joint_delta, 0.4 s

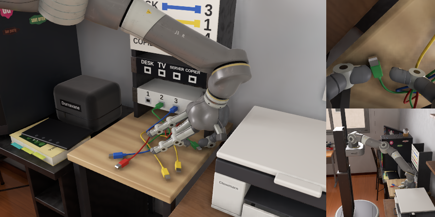R joints 27 96 -50 38 -77 -93 8, 629 -388 9, 10 35 -93, -73 66 18, 25, tips 0 -26 158, 30 124 158, 0 23 160, -30 124 157. Torso joints 913. Camera -58 -725 495, 76 49 -44, 54 -84 0

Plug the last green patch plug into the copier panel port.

R502515480452474491539498t500500501i500501499m500500501r500500499
